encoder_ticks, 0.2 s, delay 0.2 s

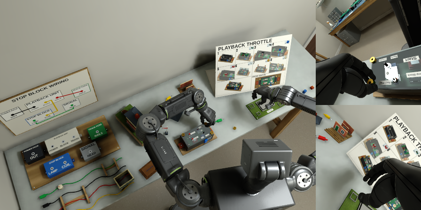R joints 121 70 -123 119 77 -50 35, 500 -256 1002, 0 0 -100, 94 34 0, 24, tips 12 21 104, 20 58 106, 5 58 105, -8 34 56, -18 33 50. L joints 92 26 -103 89 128 -67 -78, 446 13 928, 0 1 -100, 63 77 1, 8, tips 14 -28 105, 20 -47 105, 5 -51 105, -8 -36 47, -18 -35 43. Torso joints 702. Base. Camera -136 378 2256, 48 -10 -87, -17 -99 2
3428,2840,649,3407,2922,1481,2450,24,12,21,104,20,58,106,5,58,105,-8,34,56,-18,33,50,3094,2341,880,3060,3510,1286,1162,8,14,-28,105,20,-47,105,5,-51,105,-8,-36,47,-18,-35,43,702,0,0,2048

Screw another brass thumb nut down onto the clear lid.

3429,2841,649,3408,2922,1480,2450,25,12,21,104,20,58,106,5,57,105,-8,34,55,-17,33,50,3170,2416,786,3209,3421,1550,1521,14,14,-25,105,20,-49,105,5,-54,105,-9,-36,47,-18,-34,43,702,0,0,2048
